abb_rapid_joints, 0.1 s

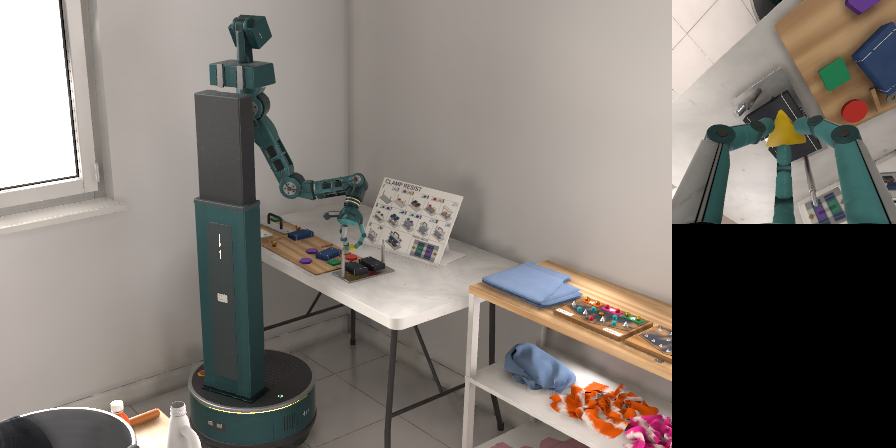R joints 72 19 83 -41 -110 -86, 134 -392 119, 0 0 -100, 100 3 0, 28, tips 0 -22 152, 19 11 152, -19 11 151. Torso joints 743. Base. Camera -2678 -1930 1288, 82 47 -32, 49 -87 0
MoveAbsJ [72.1,19.4,83.2,-41.3,-110.0,-86.0], vmax, fine, tool0;
g_MoveTo 27.8;
Set_thumb [0.0,-21.8,152.1];
Set_index [19.4,11.2,151.8];
Set_middle [-19.4,11.2,151.3];
Set_torso [742.6];
Set_base [0.0,0.0,0.0];

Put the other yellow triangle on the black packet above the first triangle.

MoveAbsJ [74.5,24.5,74.6,-40.2,-109.3,-81.1], vmax, fine, tool0;
g_MoveTo 13.2;
Set_thumb [0.0,-12.7,148.4];
Set_index [8.4,4.8,146.6];
Set_middle [-9.2,5.6,146.5];
